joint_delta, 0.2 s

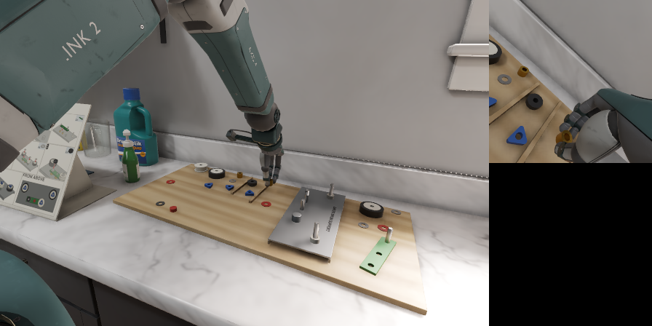R joints -9 43 89 11 0, 712 117 63, 1 0 -100, 99 16 1, 13, tips 15 31 124, 24 59 125, 7 59 125. Torso joints 689. Base. Camera 103 -232 362, 76 55 -34, 60 -80 3

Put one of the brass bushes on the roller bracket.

R517463496542503487t500506498i499497499m500497498 B500500500
